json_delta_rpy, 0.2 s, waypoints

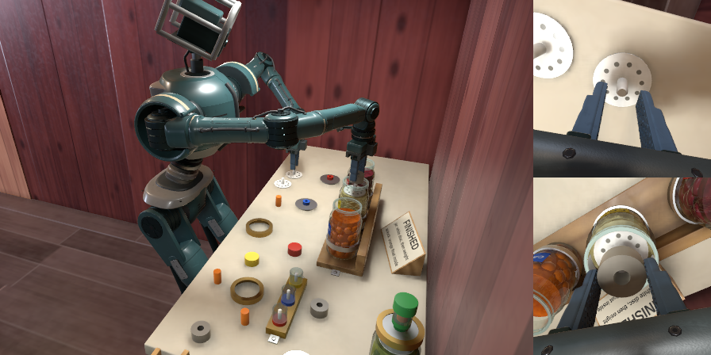R 531 74 211, 0 1 -100, 26 97 1, 45. L 241 385 48, 0 -1 -100, 0 100 -1, 31. Base. Camera 642 -1092 791, -29 83 -47, 94 34 2

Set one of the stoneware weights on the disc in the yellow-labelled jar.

{"right": {"position": {"x": 0.0, "y": 0.0, "z": -17.0}, "grip": 0.39}, "left": {"position": {"x": 0.9, "y": 0.4, "z": -16.0}, "rotation": {"roll": 0.0, "pitch": 0.1, "yaw": 0.0}}, "base": {"forward": -0.1, "left": 0.0, "turn_left": 0.0}}
